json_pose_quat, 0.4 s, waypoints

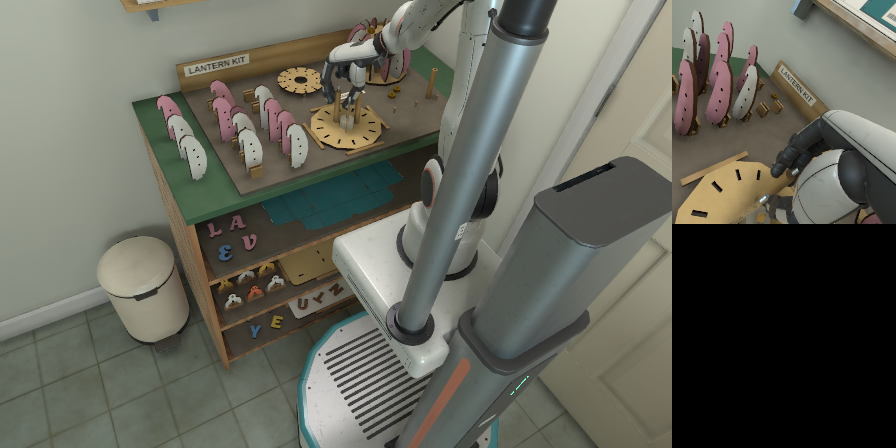R 592 -67 955, 5 9 -99, 87 48 9, 22, tips 21 45 177, 34 88 178, 9 88 178, -14 57 90, -31 56 81. Base. Camera -336 526 1699, 55 -37 -75, -49 -87 7
{"arm": {"position": [0.592, -0.067, 0.955], "rotation": [0.000, 0.507, 0.860, 0.050], "gripper": 0.022, "thumb": [0.021, 0.045, 0.177], "index": [0.034, 0.088, 0.178], "middle": [0.009, 0.088, 0.178], "ring": [-0.014, 0.057, 0.090], "little": [-0.031, 0.056, 0.081]}, "base": [0.000, 0.000, 0.000]}

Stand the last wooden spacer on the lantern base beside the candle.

{"arm": {"position": [0.593, -0.070, 1.013], "rotation": [0.001, 0.507, 0.860, 0.050], "gripper": 0.023, "thumb": [0.022, 0.042, 0.177], "index": [0.034, 0.091, 0.178], "middle": [0.009, 0.090, 0.178], "ring": [-0.014, 0.057, 0.094], "little": [-0.030, 0.056, 0.084]}}
